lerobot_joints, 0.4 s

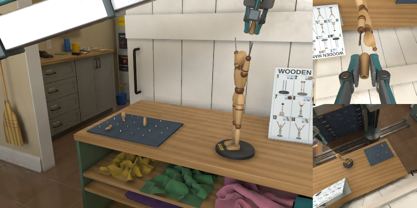R joints 63 106 236 236 41 -96 -61, 605 -748 444, 63 21 -75, -16 98 14, 15. Torso joints 703. Base. Camera -230 -880 474, 84 45 -30, 46 -89 -2
{"j1.pos": 62.6, "j2.pos": 106.3, "j3.pos": 236.2, "j4.pos": 236.3, "j5.pos": 41.1, "j6.pos": -96.2, "j7.pos": -60.5, "grip.pos": 16, "t1.pos": 703.0, "forward.pos": 0.0, "left.pos": 0.0, "turn_left.pos": 0.0}

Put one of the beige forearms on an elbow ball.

{"j1.pos": 62.4, "j2.pos": 105.3, "j3.pos": 238.4, "j4.pos": 238.5, "j5.pos": 41.4, "j6.pos": -94.9, "j7.pos": -60.7, "grip.pos": 0, "t1.pos": 703.0, "forward.pos": 0.0, "left.pos": -0.1, "turn_left.pos": 0.0}
